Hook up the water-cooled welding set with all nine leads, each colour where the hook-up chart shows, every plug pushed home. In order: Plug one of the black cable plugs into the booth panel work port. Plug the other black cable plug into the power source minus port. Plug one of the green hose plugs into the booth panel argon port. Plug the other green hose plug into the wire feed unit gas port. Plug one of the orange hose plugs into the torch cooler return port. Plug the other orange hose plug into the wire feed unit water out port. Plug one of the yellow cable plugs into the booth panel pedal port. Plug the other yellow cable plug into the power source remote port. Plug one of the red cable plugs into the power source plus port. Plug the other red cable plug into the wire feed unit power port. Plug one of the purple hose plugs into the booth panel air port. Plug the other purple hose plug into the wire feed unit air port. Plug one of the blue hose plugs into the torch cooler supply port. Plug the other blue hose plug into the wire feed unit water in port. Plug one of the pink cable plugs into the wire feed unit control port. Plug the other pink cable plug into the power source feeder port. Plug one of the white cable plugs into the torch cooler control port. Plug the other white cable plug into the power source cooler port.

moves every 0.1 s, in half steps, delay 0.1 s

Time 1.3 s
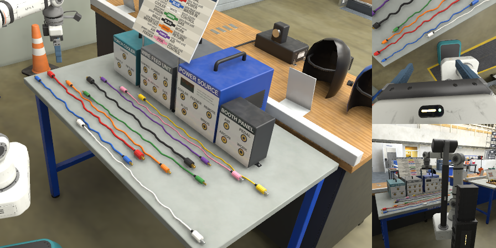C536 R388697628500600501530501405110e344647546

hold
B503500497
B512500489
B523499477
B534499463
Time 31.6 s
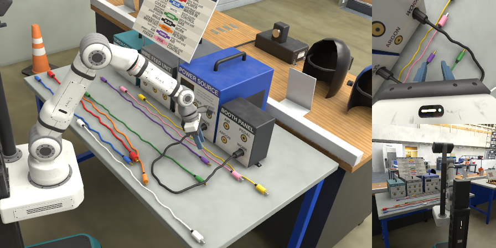C536 R536765579538592489473500404037e438660566

R501502441500538500500
R501502441500538500500
R499502442499540498500
R499504442499540498500
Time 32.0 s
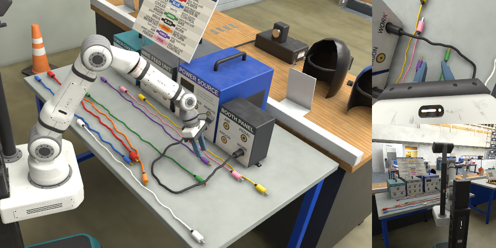C536 R536765567534592480448501415037e439660563

R498502446498536501500
R501502454498530501500
R501502468500522500500
R499502482500514500500
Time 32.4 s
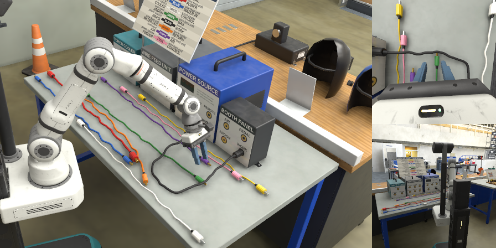C536 R536766558529592473432500427037e442661561

hold
R499500498
hold
hold
R499512498500500500492
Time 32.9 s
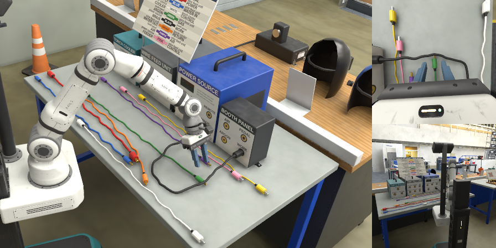C536 R536766557528592472429500430037e442662561

R499528498
R500548500
R500558500
R500562500500502500500
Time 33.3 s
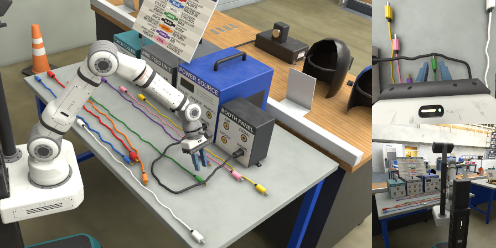C536 R536774557527592472429500430029e446664562

R502560499
R500552500
R498542501
R500528500
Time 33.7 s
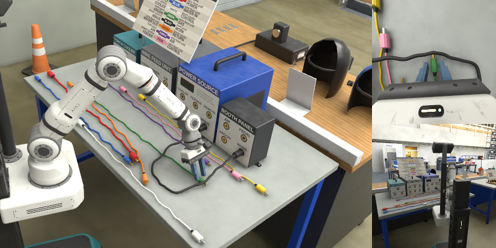C536 R536785556527592471428500431029e452668562

R500520500
R500510500
hold
hold
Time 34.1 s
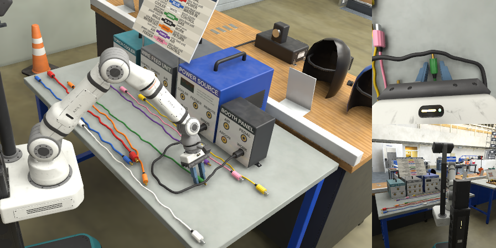C536 R536788556527592472428500431029e453670563

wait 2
R500500500499500498472
hold
R500500500500500500500
hold
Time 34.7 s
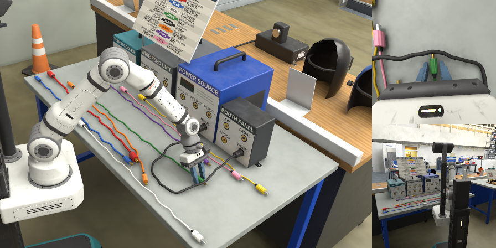C536 R536788557528592471428500431019e453670563

hold
hold
R500492500
R500480500
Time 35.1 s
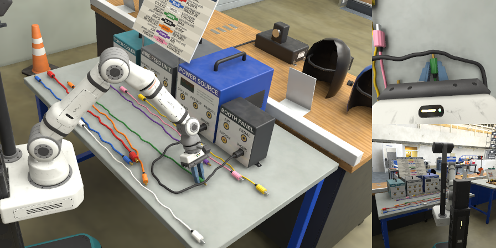C536 R536788556528592471428500431018e453670563

R500458500
R498438501
R499428502500496500500
R502432508500490500500
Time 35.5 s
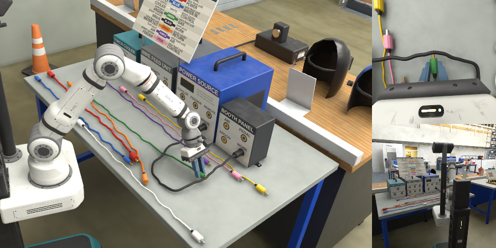C536 R536777557528592472429500430017e447665562

R507450515500482500500
R509470524500472500500
R511486530500464500500
R512492534500462500500
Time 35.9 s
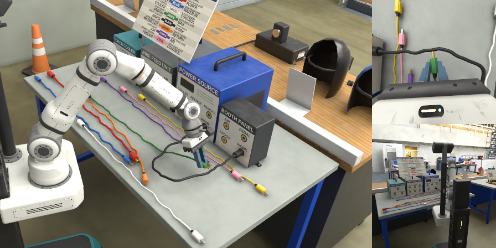C536 R537770561533592477442500418017e443662562

R512494534500462500500
R512494534500462500500
R512494534500460500500
R512494534502460501500
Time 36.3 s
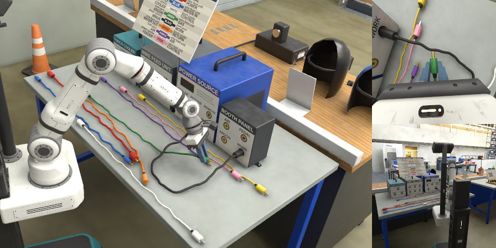C536 R540768569538592488470500405018e442662562

R511494536502460501500
R510494534500462500500
R510494534500462500500
R510494534500460500500
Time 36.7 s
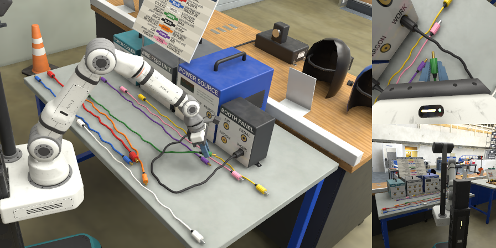C536 R543767576540592498497500400018e442662563

R510494534500460500500
R508494535500460500500
R508494535502460499500
R508494535502460501500
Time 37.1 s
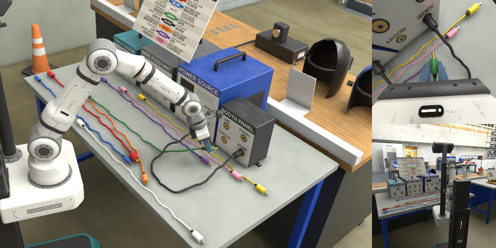C536 R544766583539592510524500403018e444663563

R510494534501462502500
R510494534500462500500
R508494533500460500500
R508492533500460500500
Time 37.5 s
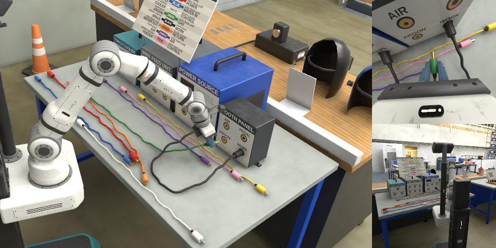C536 R546765589535592519547500411018e446665563

R510500533500464500500
R511512530500470500500
R514526525500480500500
R515540521500490500500
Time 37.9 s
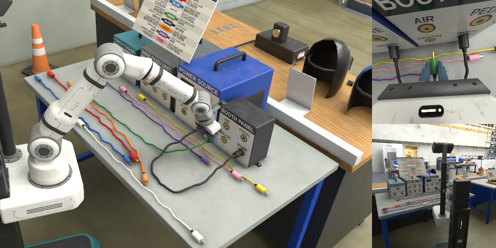C536 R549768596530592526565500424018e451668565

R515544516
R511536509
R506520505
hold
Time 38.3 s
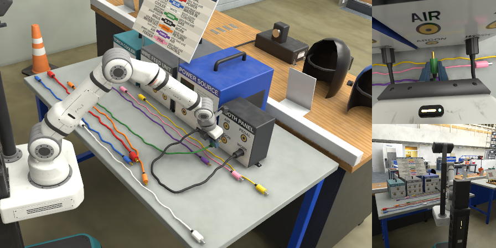C536 R551775598530592526565500424018e455672566

R500500500
R500498500500498500500
hold
hold
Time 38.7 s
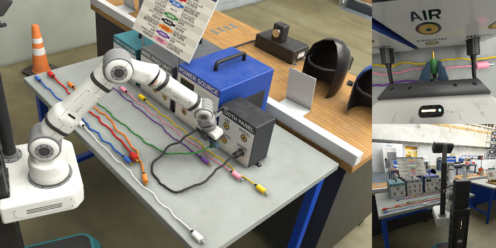C536 R551775598530592526566500425018e455672566

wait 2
R506500507
R512500513
R515500514
R515500514
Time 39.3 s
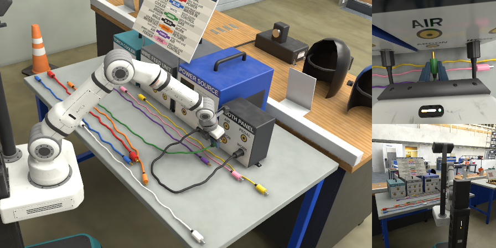C536 R553775600530592526566500425018e457674567

R517498514
R517498514
hold
R503498503
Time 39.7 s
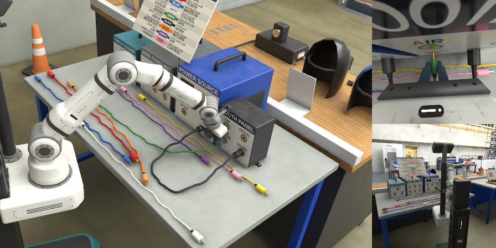C536 R556775602530592526566500425018e459676569

hold
hold
R514498512502498499500
R525498522
R528498525
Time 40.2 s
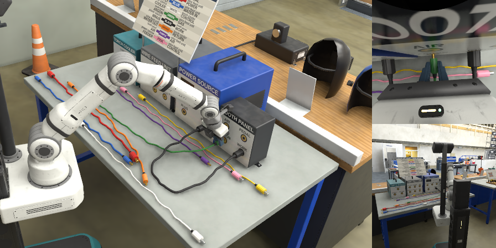C536 R557775603528592526566501425018e460677569

R523498522
R525500522
R523498520
R506498507
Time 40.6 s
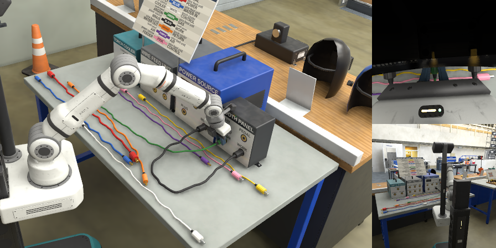C536 R558775604528593525566501425018e462679570

R498498499
R497498497
hold
R497496497
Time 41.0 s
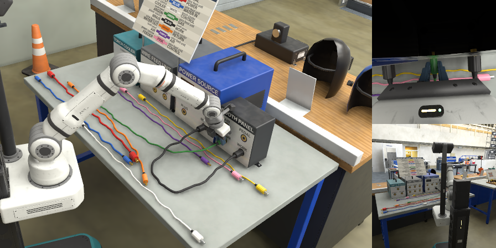C536 R558775604530592526566500425018e460678570

hold
hold
R497496497500500500511
hold
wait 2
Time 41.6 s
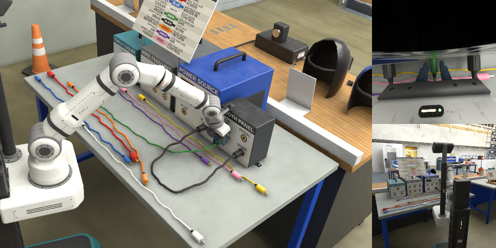C536 R558774604530592526566500425029e460677569

R498496499
R494482495
R487462491
R478442490500498500500
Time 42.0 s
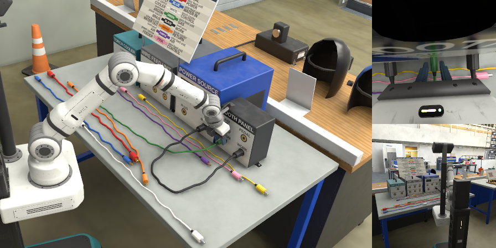C536 R557771603530592526566500425029e458675569

R462434499500494500500
R442442515500486500500
R423460536500480500500
R409474552500474500500
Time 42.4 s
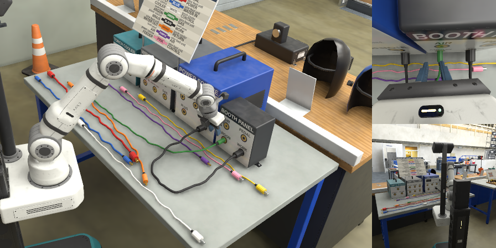C536 R544759607527592530574500432029e448667568

R401480561500470500500
R398482564500470500500
R398484564501470502500
R396488565501470502500
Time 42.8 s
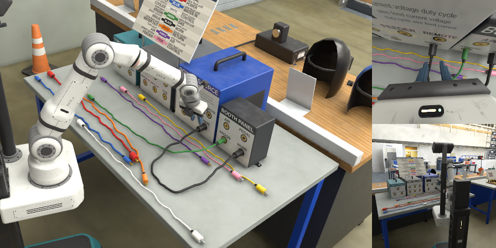C536 R523756620521592534586500449029e436659570

R398494564501468502500
R398498564500468500500
R398504564501470502500
R396508565501470502500
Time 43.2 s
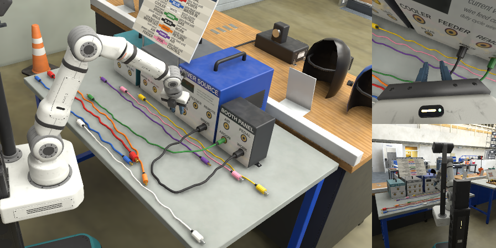C536 R505756632514592538594499466029e426655572

R398510562501470502500
R398510562500468500500
R398510562500468500500
R396510565500470500500
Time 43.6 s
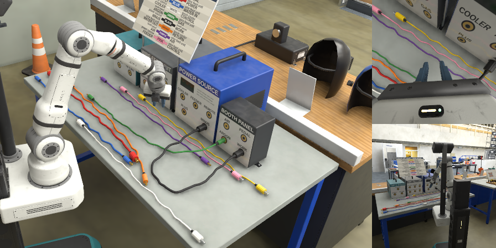C536 R484758645506592539599499488029e418653574

R398508562501470502500
R398508562502470501500
R398510562502470501500
R398510562501470502500
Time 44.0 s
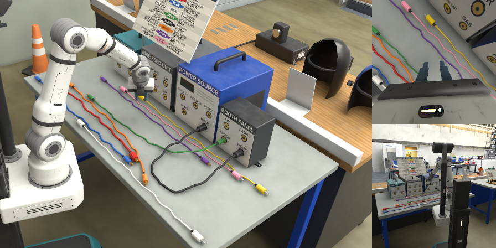C536 R461760659496592540599499511029e413653578

R398508562500468500500
R400508562500468500500
R397510560500470500500
R398510562501470502500
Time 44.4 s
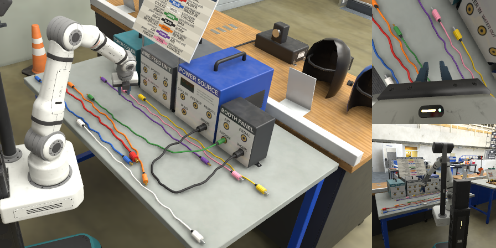C536 R440762672488592538595499532029e409653584

R398510562501470502500
R398508562501470502500
R399512560501470502500
R401514559502470499500
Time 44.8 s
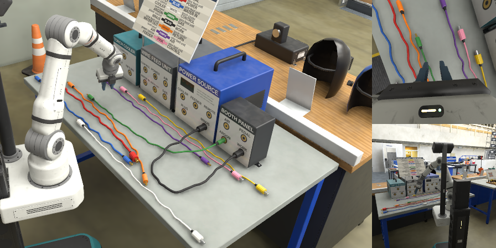C536 R421764683481592535587500549029e405656592

R410528554502470499500
R423544548501470502500
R444550536501476502500
R465542523501484502500
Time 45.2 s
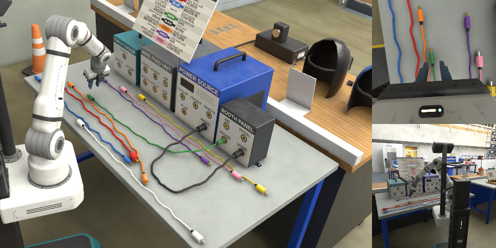C536 R404773693474592530575499566029e402661603

R480526510500490500500
R493514504
R499506502
hold
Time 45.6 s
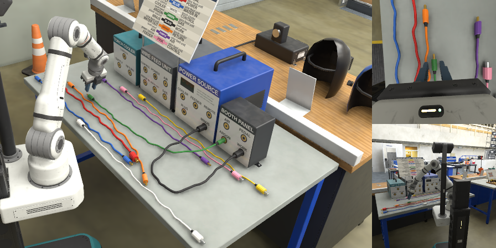C536 R403776694473592529573500569029e402663606

hold
R509502489497500497487
R518506478491500490500
R531508465483502484500
R541512456477502480500
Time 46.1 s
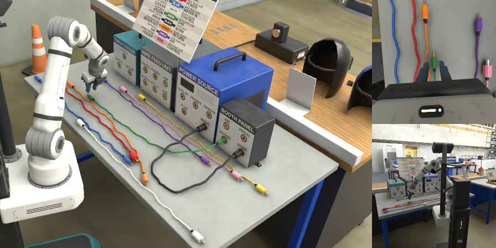C536 R405777691477594525573499569018e402662606

R546512453474502476500
R544514453476502476500
R532526467482502482500
R519538480489502491500
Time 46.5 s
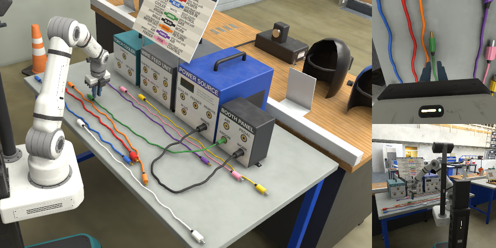C536 R414780681493599509574499568016e402663606

R508542491494502495500
R501538498
R500528500
R500520500
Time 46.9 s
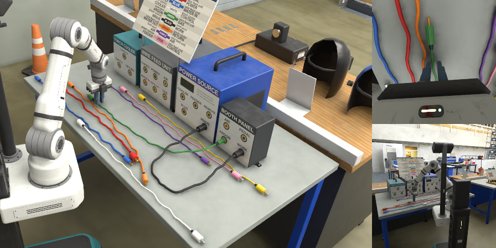C536 R415788680495600506574500567016e403666610

hold
hold
R500502500500500500513
hold
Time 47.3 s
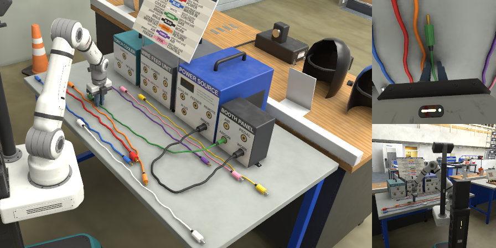C536 R415789680495600506574499567016e403666611

hold
hold
R495502497
R489502505
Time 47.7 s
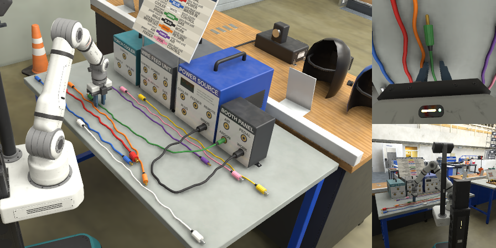C536 R416789680495600507574499567028e403666611

R483502513
R473502527
R467500537
R464500540
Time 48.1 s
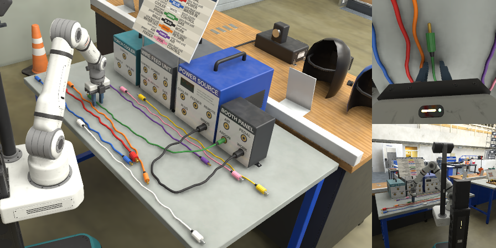C536 R411789685495600506574500567028e401668614

R463500538
R467500537501500502500
R471500534503500503500
R478500523512500511500
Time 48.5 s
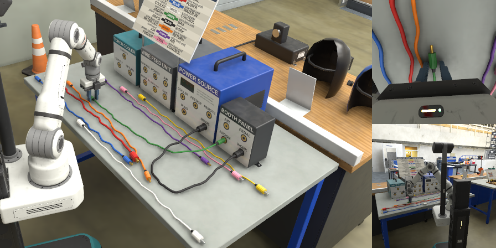C536 R404789693494600507574500567028e399670617

R486500510520498519500
R495498504526498524500
R497498503526500525500
R499498502523500522500
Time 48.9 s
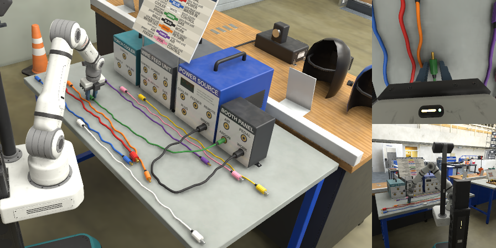C536 R403788694480595522574500567028e402668614

R502498501517500516500
R502500499509500508500
R502500499503500503500
hold
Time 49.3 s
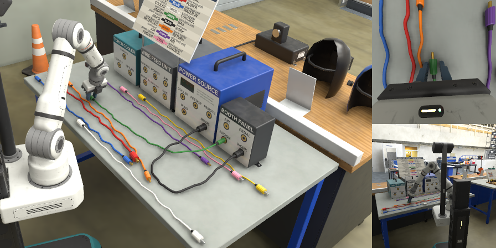C536 R403788694473591530574500567028e404668613

hold
R500500500500500500472
hold
hold
hold
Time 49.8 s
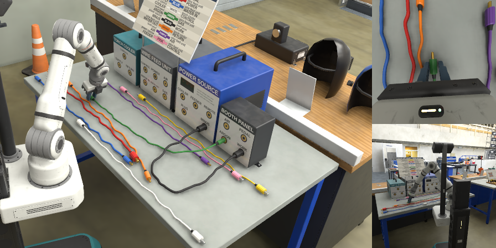C536 R403788694473591530574500567018e404668613

R499498498
R500486500
R500470500
R500446500
